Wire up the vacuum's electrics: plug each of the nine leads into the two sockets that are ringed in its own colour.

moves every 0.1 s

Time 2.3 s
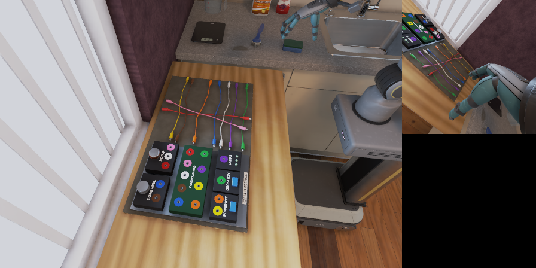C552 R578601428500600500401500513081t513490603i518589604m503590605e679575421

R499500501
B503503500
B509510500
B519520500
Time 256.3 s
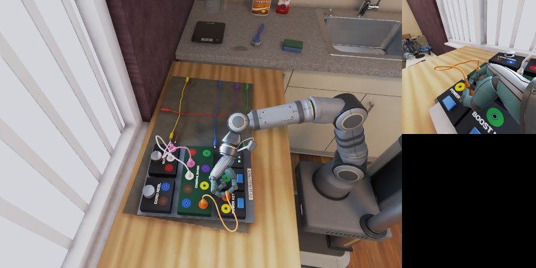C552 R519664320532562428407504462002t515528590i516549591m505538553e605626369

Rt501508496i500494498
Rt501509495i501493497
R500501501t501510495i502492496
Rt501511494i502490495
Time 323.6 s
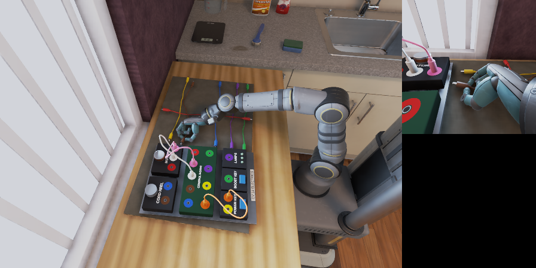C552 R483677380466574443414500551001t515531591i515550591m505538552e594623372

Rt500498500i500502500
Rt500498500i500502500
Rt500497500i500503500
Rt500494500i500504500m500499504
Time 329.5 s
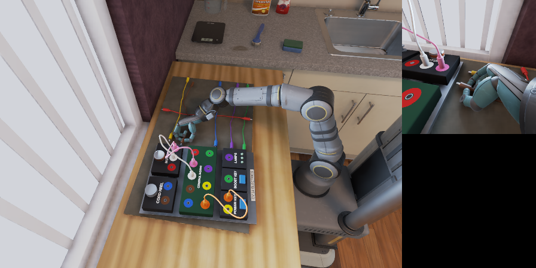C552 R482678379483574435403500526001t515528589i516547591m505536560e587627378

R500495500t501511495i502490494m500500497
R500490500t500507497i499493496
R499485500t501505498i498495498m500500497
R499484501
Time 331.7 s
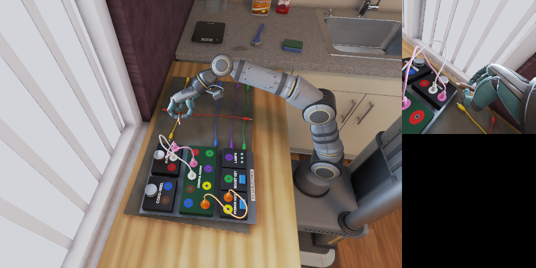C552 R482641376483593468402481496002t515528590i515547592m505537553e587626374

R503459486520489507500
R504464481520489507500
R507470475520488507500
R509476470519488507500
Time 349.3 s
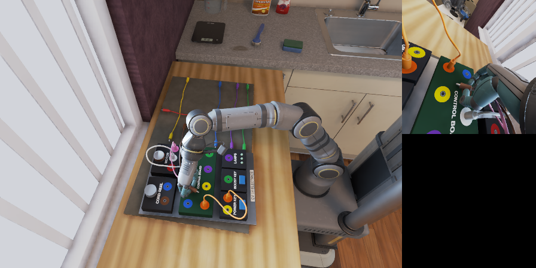C552 R492667327511599494448500415003t515528591i515551592m506536562e574633366

Ri501495500
Rt500498499i500499499
Rt501504497i501495496m500500498
Rt501509495i502491494m500500497
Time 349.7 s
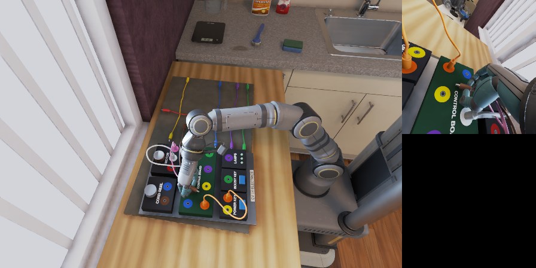C552 R492667327511599494448500415003t515527590i515549591m506536562e574633366

Rt501513494i502488494
Rm500500497
R500498501m500500497
R500495501t502512494i500489494
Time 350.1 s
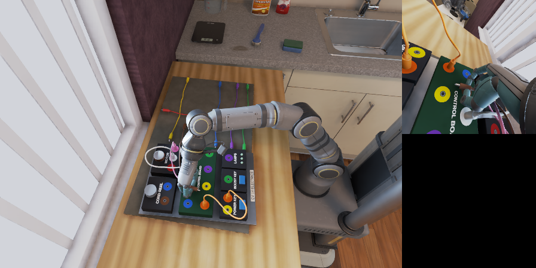C552 R492667327511599494448500415001t513528590i519546591m506536558e574633366

R500491501m500500497
R500488500
R500487500
R500489500m500500498
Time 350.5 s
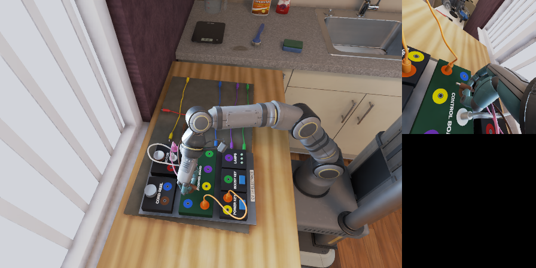C552 R492663327511599494448500415001t514528590i516547591m506536555e574633366

hold
R500496501
Rm500501498
hold
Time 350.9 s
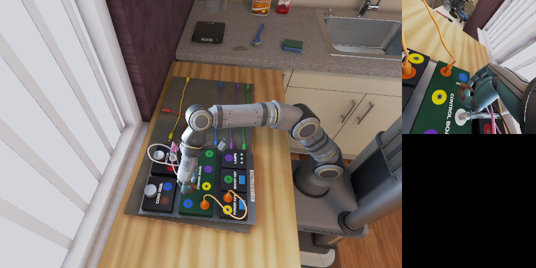C552 R492662327511599494448500415001t514528590i516547591m506537553e573633366

hold
hold
R500499501502500503500
R500499501504501506500
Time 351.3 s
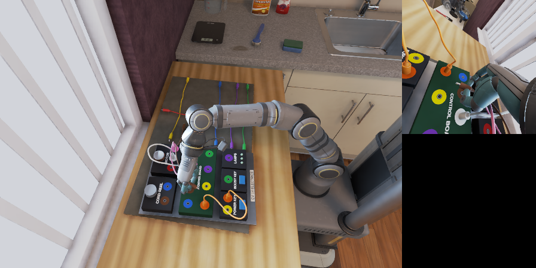C552 R492662327509599495448501415001t514528590i516547591m506538553e573633366

R500497500508502511500t500512494i502489493
R500497500510503514500
R500496500512504516500
R500496501512504517500
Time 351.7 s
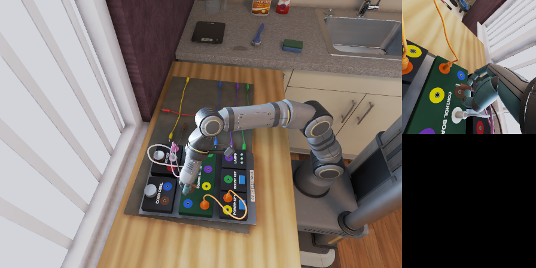C552 R491662327494600506445502417001t512528590i517546591m506538553e580629364

R500496501512504517500
R500497501512503517500
R499498500513503517500
R499498500513504517500
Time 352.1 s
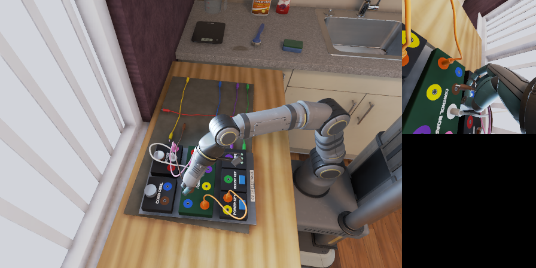C552 R490661328476595521441503419001t511528590i517546591m506538553e589624362

R499499500513504517500
R500499500512504517500
R500499500512503517500
R500499500513503517500
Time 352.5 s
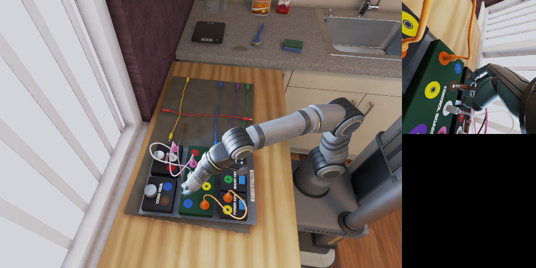C552 R490660328460584535437502422001t511528590i517546591m506538553e596622360

R500500501513504517500
R500500501513504517500
R499500500511503516500
R499500500510502514500
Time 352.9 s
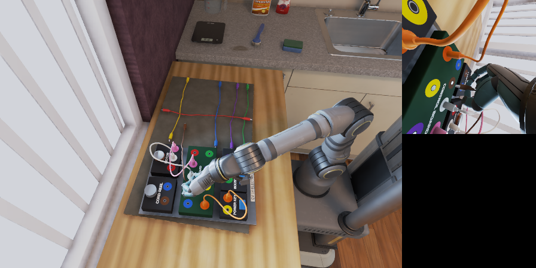C552 R489660328448572547434501425001t511528590i517546591m506538553e601621359

R499500500508502511500
R500500500505501508500
R500499500
R500499500501500502500
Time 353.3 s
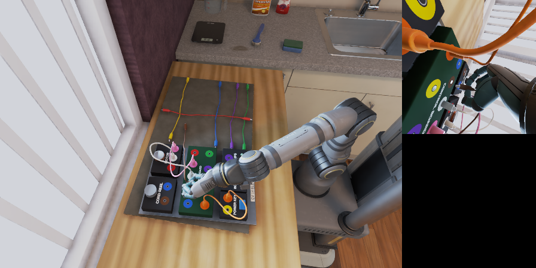C552 R489660328442562553433500426001t511528590i517546591m506538553e603620358

hold
R499500501
hold
hold
hold
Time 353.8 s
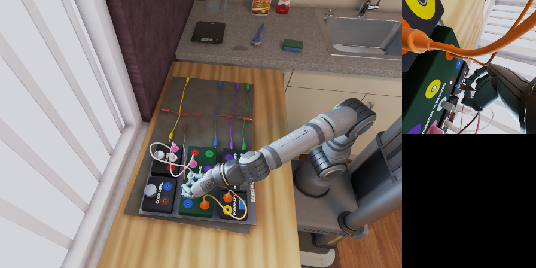C552 R489660328442562553432500426001t511528590i517546591m506538553e603620358

hold
R500500502
hold
hold
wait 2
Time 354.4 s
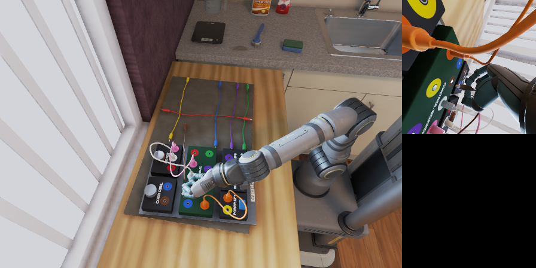C552 R489660329442562553432500426001t511528590i517546591m506538553e603620358

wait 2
R499500501
R498503501496500502500
R496505501493500505500
R495508502490500507500
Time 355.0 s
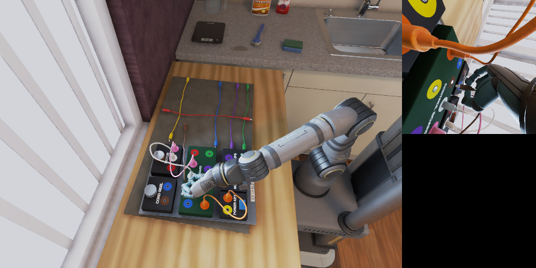C552 R489660329441562552432498426001t511528590i517546591m506538553e603620358

R495508501489500507500t504512494
R497508501491500504500
R499507500495500502500
R500505501
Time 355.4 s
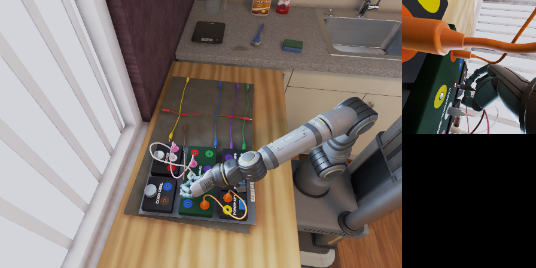C552 R487663328437563545433485427001t512528590i517546591m506538553e604620359

R500504501
R500504501
hold
R501503501
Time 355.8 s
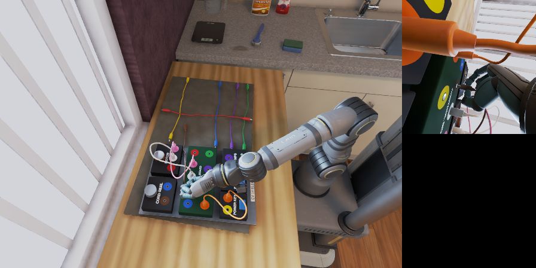C552 R487664328437563545433484428001t511529590i517546591m506538553e604620359

hold
R502503500
R503503500
hold
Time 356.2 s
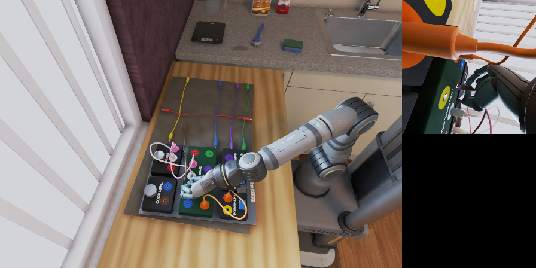C552 R488664328437563545433484428001t511529590i517547591m506538553e604620359

R504503501
hold
R503502501
R502502501
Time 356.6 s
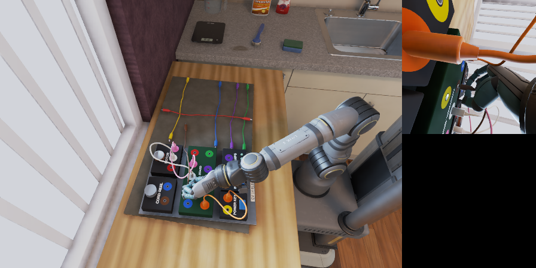C552 R489664328437563545433484428001t511529590i517547591m506538553e605620359

hold
hold
hold
hold
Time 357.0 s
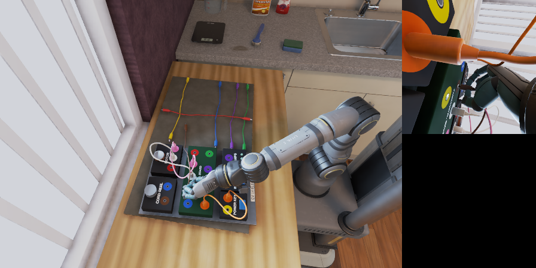C552 R489664328437563545433484428001t511529590i517547591m506538553e605620359

R501501501
R501499501
R501497501
R500495501
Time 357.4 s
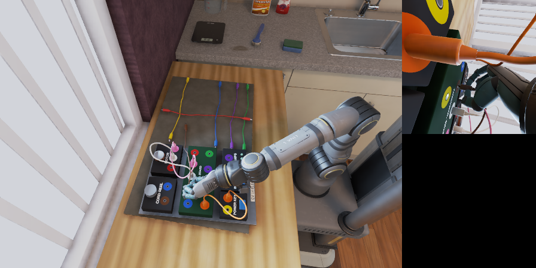C552 R489664328437563545433484428001t512529590i517547591m506538553e605620359

R500494501
hold
hold
hold
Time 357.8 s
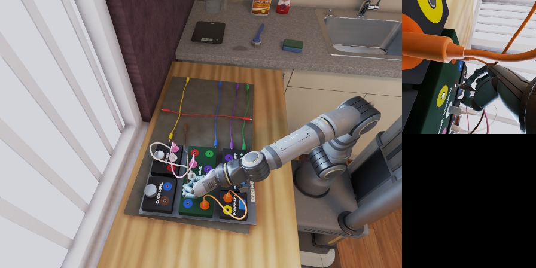C552 R489662328437563545433484428001t512529590i517547591m506538553e605620359

R500499501
hold
hold
hold
R497500501503500500500
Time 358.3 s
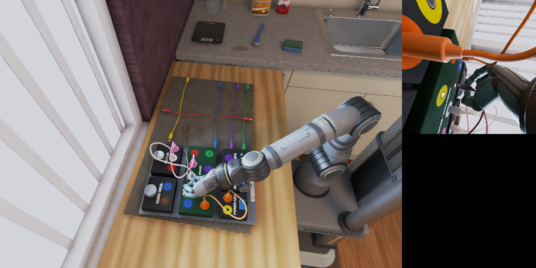C552 R489662328437563545433484427001t512529590i517547591m506538553e606620359

R494501501506500501500
R494503501506500501500
R496504501504500501500
R499504501
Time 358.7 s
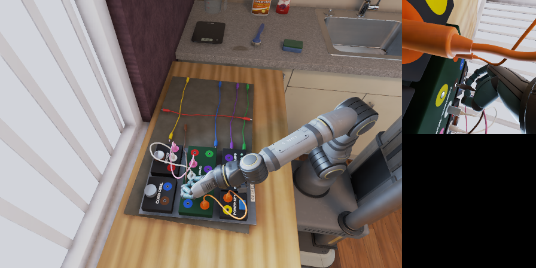C552 R488663328436560548433488427001t512529590i517547591m506538553e604620359

R500504501
hold
R500503501
R501503500
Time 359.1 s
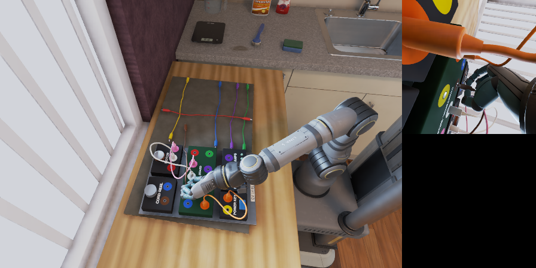C552 R488664328436560549433488427001t512529590i517547591m506538553e604620359

hold
R502502500
R502502501
R503502501
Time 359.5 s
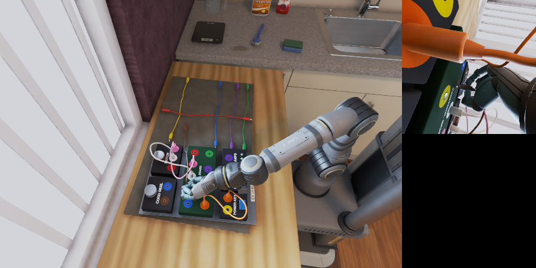C552 R488664328436560549433488427001t512529590i517547591m506538553e604620359

hold
R503502500t504511495i501488492
hold
R502502501
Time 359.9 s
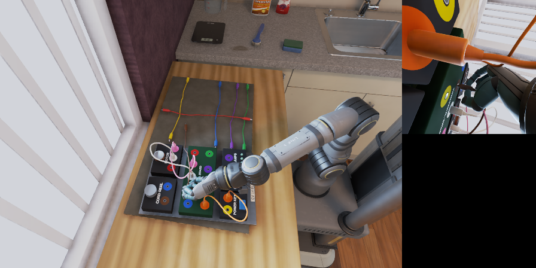C552 R489664328436560549433488427001t512529590i516547591m506538553e604620359

R501502501
hold
hold
hold
hold
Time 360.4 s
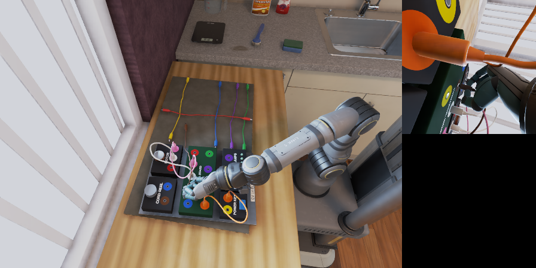C552 R489664328436560549433488427001t512528590i516547591m506538553e605620359

hold
R500500501
R500499500
R500497500
R500495500
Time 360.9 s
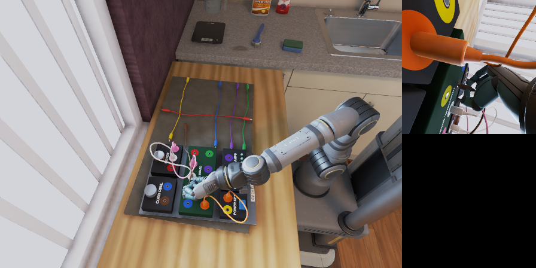C552 R489664328436560549433488427001t513528590i516547591m506538553e605620359

R500494501
R500494501
hold
hold
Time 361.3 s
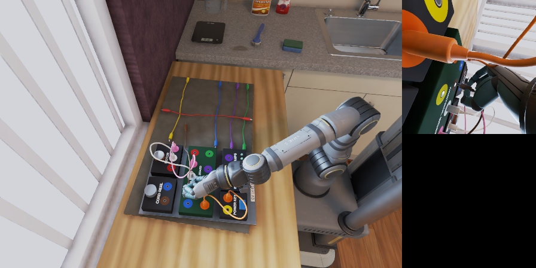C552 R489662328436560549433488427001t513528590i516546591m506538553e605620359

hold
hold
hold
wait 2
R497500502502500497500
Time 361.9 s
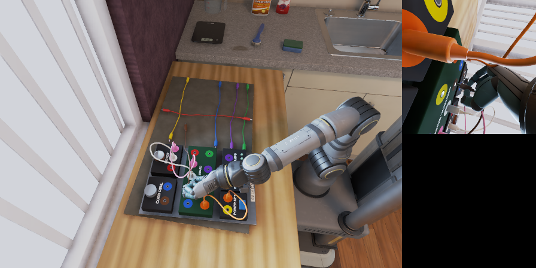C552 R489662328436560549433488427001t513528590i516546591m506538553e605620359

R495501502504500495500t501511495
R495502502
R497504501
R499504501
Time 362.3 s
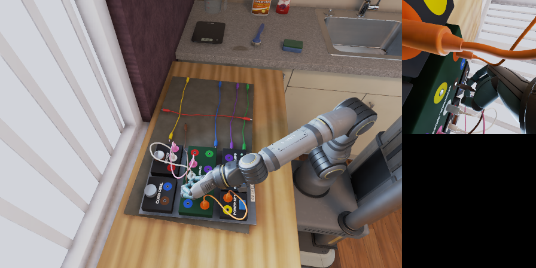C552 R488663329439561551433494426001t512528590i516546591m506538553e603620358

hold
R500503501
hold
R500503501
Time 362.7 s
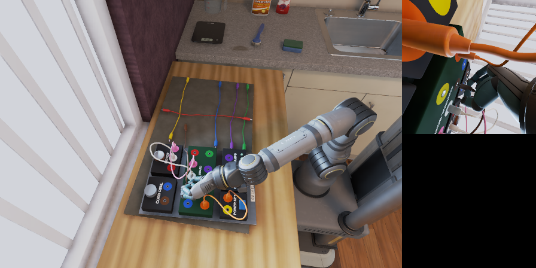C552 R488663329439561551433494426001t512528590i516547591m506538553e603620358

hold
R501502501
R502501500
R502501500
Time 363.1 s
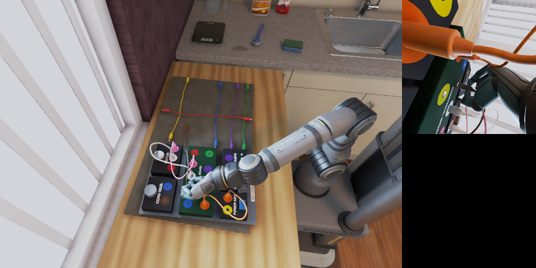C552 R488664328439561551433494426001t512528590i516547591m506538553e603620358

R502502500
R502502500
hold
R502502501
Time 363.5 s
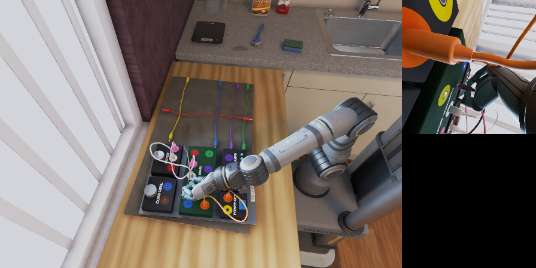C552 R489664328439561551433493426001t512528590i516547591m506538553e603620358

hold
hold
hold
hold
